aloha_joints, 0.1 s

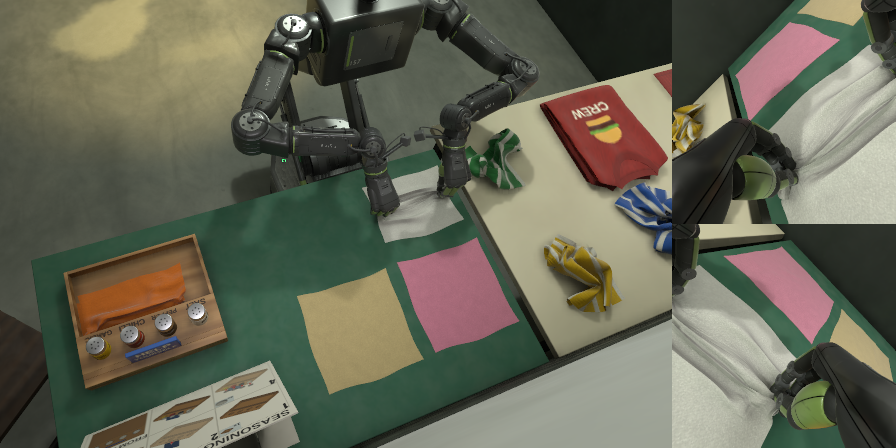R joints 87 42 -88 112 55 -75 67, 509 -123 24, -2 -1 -100, 99 13 -2, 0, tips 17 49 120, 24 57 126, 5 37 120, -10 43 56, -22 41 51. L joints 79 33 -80 110 49 -83 68, 506 71 23, -1 1 -100, -99 13 1, 0, tips 18 -43 125, 23 -57 124, 8 -51 125, -10 -43 56, -22 -42 51. Torso joints 278. Base. Camera 998 -609 1216, -37 26 -89, 38 92 11
[1.379, 0.575, -1.389, 1.915, 0.855, -1.455, 1.186, 0.00, 0.018, -0.043, 0.125, 0.023, -0.057, 0.124, 0.008, -0.051, 0.125, -0.010, -0.043, 0.056, -0.022, -0.042, 0.051, 1.511, 0.735, -1.541, 1.949, 0.956, -1.303, 1.162, 0.00, 0.017, 0.049, 0.120, 0.024, 0.057, 0.126, 0.005, 0.037, 0.120, -0.010, 0.043, 0.056, -0.022, 0.041, 0.051, 0.278, 0.000, 0.000, 0.000]

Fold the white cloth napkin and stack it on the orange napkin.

[1.400, 0.578, -1.371, 1.924, 0.881, -1.478, 1.179, 0.01, 0.017, -0.065, 0.117, 0.023, -0.054, 0.123, 0.006, -0.041, 0.120, -0.010, -0.044, 0.056, -0.021, -0.041, 0.051, 1.533, 0.738, -1.524, 1.959, 0.987, -1.328, 1.152, 0.00, 0.017, 0.056, 0.118, 0.021, 0.045, 0.122, 0.005, 0.038, 0.120, -0.010, 0.043, 0.056, -0.021, 0.041, 0.052, 0.278, 0.000, 0.000, 0.000]
